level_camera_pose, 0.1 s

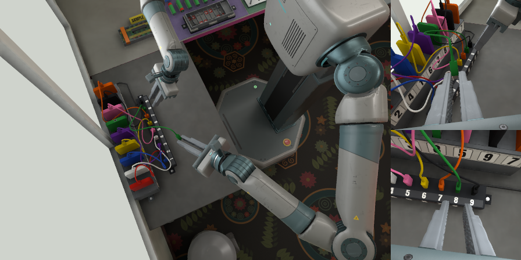R -168 1136 472, -40 90 -18, -41 0 91, 25. L -43 1025 272, -68 55 49, 59 -1 81, 11. Base. Camera 1226, 0 96 29, 100 0 0
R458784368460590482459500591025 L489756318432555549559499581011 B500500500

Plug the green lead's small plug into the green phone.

R470778374464590475454506589025 L488755328432555549559500581000
